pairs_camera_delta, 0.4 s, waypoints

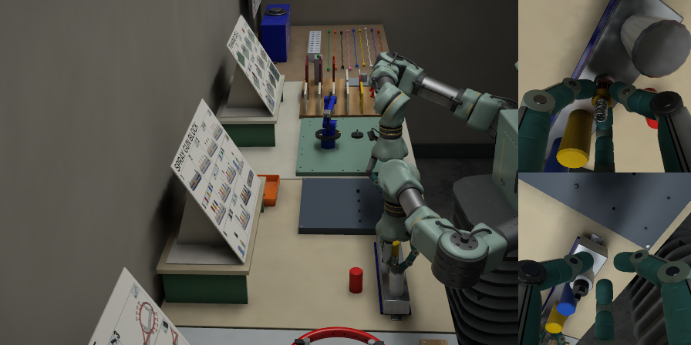R 349 36 1864, 5 89 45, 99 1 -11, 24, tips 0 -21 146, 16 9 146, -17 10 145. L 326 223 1666, 4 89 46, -58 40 -71, 17, tips 0 14 148, 16 -9 147, -16 -9 147. Base. Camera 1037, -5 -89 -46

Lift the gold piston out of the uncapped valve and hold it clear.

R: position x=+0 y=+0 z=+0 grip=+2 thumb thumb_x=+0 thumb_y=+0 thumb_z=+1 index index_x=+2 index_y=+1 index_z=+1 middle middle_x=-1 middle_y=+1 middle_z=+1 | L: position x=+0 y=+0 z=+0 grip=-17 thumb thumb_x=+0 thumb_y=-10 thumb_z=-5 index index_x=-12 index_y=+6 index_z=-7 middle middle_x=+11 middle_y=+7 middle_z=-7 | base forward=+0 left=+0 turn_left=+0.0
